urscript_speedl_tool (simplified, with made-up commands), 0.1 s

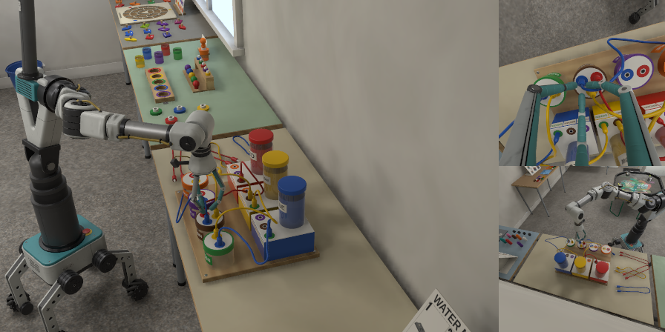R -170 1067 1434, 0 100 0, 47 0 88, 20, tips 0 -17 199, 14 8 199, -13 8 199. Base. Camera 1224, -2 54 84, 100 3 0

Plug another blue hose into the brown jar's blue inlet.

speedl(in_tool([0.001, -0.001, -0.215, 0.00, 0.00, 0.00]), a=5)
rq_move(179)
set_thumb([0.000, -0.021, -0.001])
set_index([0.051, 0.026, -0.006])
set_middle([-0.017, 0.010, -0.003])
set_base([0.000, 0.000, 0.00])
